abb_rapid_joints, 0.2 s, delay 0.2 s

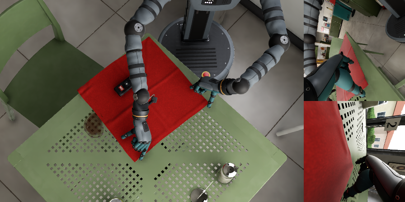R joints 96 39 -120 52 76 -22 -19, 690 -367 772, 43 -57 -70, 79 61 -1, 68, tips 15 -9 124, 15 103 125, 7 44 74, -10 40 66, -21 39 60. L joints 79 13 -76 63 116 -74 -109, 481 -81 774, 30 -39 -87, 79 61 0, 66, tips 15 10 124, 15 -99 126, 6 -43 74, -10 -40 66, -21 -39 59. Torso joints 537. Camera 1123 -352 2541, -33 4 -94, 4 100 2
T_ROB_R: MoveAbsJ [96.1,39.4,-119.8,52.0,75.8,-21.5,-19.2], vmax, fine, tool0;
T_ROB_R: g_MoveTo 67.7;
T_ROB_R: Set_thumb [14.7,-9.4,123.8];
T_ROB_R: Set_index [14.8,103.0,124.6];
T_ROB_R: Set_middle [6.6,43.5,74.0];
T_ROB_R: Set_ring [-9.8,39.9,65.9];
T_ROB_R: Set_little [-21.4,39.1,59.7];
T_ROB_L: MoveAbsJ [79.4,12.9,-75.9,63.0,116.3,-73.6,-108.7], vmax, fine, tool0;
T_ROB_L: g_MoveTo 65.6;
T_ROB_L: Set_thumb [15.2,9.5,123.8];
T_ROB_L: Set_index [15.2,-98.6,125.9];
T_ROB_L: Set_middle [6.5,-43.5,74.1];
T_ROB_L: Set_ring [-10.3,-40.0,66.3];
T_ROB_L: Set_little [-21.1,-38.8,59.4];
Set_torso [537.3];

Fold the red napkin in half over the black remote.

T_ROB_R: MoveAbsJ [96.4,40.1,-119.5,52.6,77.0,-21.8,-20.4], vmax, fine, tool0;
T_ROB_R: g_MoveTo 67.5;
T_ROB_R: Set_thumb [14.8,-9.4,123.9];
T_ROB_R: Set_index [14.8,102.4,124.6];
T_ROB_R: Set_middle [6.5,43.5,73.8];
T_ROB_R: Set_ring [-9.9,40.1,65.6];
T_ROB_R: Set_little [-21.0,39.3,59.5];
T_ROB_L: MoveAbsJ [79.3,12.8,-76.0,63.6,116.0,-73.2,-108.1], vmax, fine, tool0;
T_ROB_L: g_MoveTo 65.9;
T_ROB_L: Set_thumb [15.2,9.7,124.1];
T_ROB_L: Set_index [15.0,-102.9,124.2];
T_ROB_L: Set_middle [6.5,-43.4,74.1];
T_ROB_L: Set_ring [-9.5,-40.4,65.5];
T_ROB_L: Set_little [-20.7,-38.8,59.5];
